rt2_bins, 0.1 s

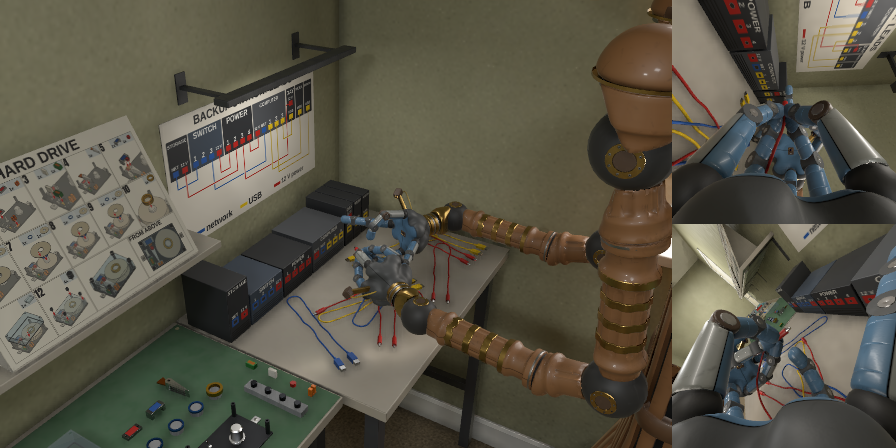R 677 -41 137, 49 87 -2, 0 -3 -100, 25, tips 0 -22 163, 145 0 159, 0 22 163, -141 1 162. L 662 7 132, 81 -58 -3, 41 53 75, 0, tips 0 11 178, 10 0 179, 0 -9 179, -10 1 179. Base. Camera -9 1240 1011, 45 -74 -49, -85 -52 0

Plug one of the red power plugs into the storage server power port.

0 125 117 137 111 128 124 223 128 128 128 128 128 128 128 128 128 128 128 128 132 143 126 148 123 131 255 128 128 128 128 128 128 128 128 128 128 128 128 128 128 128
